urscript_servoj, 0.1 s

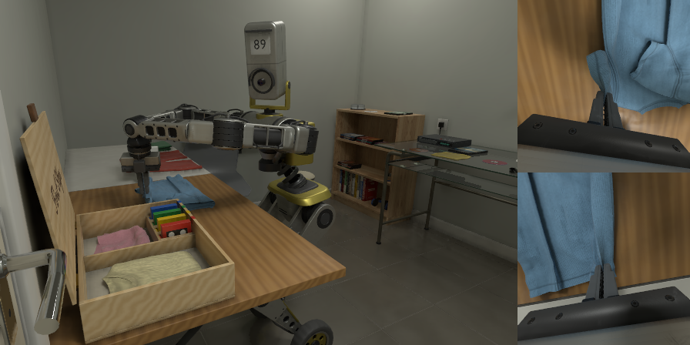R joints 100 62 -101 100 -77 76 -54, 461 -266 37, 6 24 -97, 100 -1 6, 3. L joints 99 11 -96 63 -73 87 -59, 524 16 75, -5 -13 -99, -93 36 0, 4. Torso joints 256. Base. Camera 738 1091 423, -49 -83 -27, -86 51 1
servoj([1.7407, 1.0749, -1.7603, 1.7366, -1.3401, 1.3246, -0.9408]) # right
rq_move(248) # right
servoj([1.7325, 0.1871, -1.6709, 1.1039, -1.2764, 1.5100, -1.0297]) # left
rq_move(245) # left
set_torso([0.256])
set_base([0.000, 0.000, 0.0000])

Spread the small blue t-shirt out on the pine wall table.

servoj([1.7469, 1.1093, -1.7569, 1.7931, -1.3720, 1.2979, -0.9201]) # right
rq_move(255) # right
servoj([1.7609, 0.2409, -1.6699, 1.2308, -1.2929, 1.4725, -0.9075]) # left
rq_move(246) # left
